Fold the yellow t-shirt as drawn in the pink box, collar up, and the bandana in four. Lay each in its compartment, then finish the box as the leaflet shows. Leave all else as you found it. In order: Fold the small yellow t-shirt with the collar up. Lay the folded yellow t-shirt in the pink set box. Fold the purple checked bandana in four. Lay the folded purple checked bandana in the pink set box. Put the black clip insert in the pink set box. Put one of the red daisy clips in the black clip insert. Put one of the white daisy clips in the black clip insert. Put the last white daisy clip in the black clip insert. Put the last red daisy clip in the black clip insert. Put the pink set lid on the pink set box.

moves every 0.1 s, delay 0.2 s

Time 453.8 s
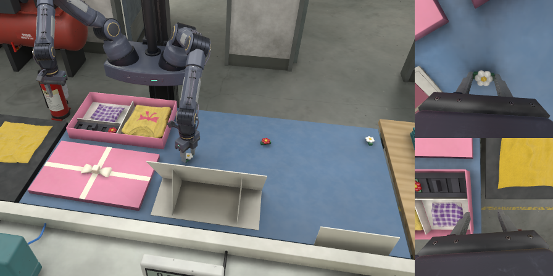C543 R336761604500600499400500508064e330662672 L487797541500600500564500576049e498696606

L492466506500497500500
L489472508500497501500e493480508
L481477512500496500500
L473479515500495500500
L466483518500495500500
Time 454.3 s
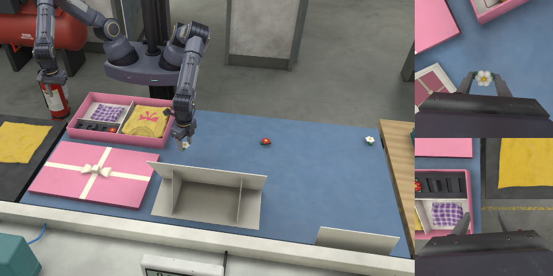C543 R336761604500600499400500508064e330662672 L483782544500600500561501579049e497684610

L461485519500495500500
L459488519501495500500
L458492519501495500500
L461495518500494501500
L463498516500494501500
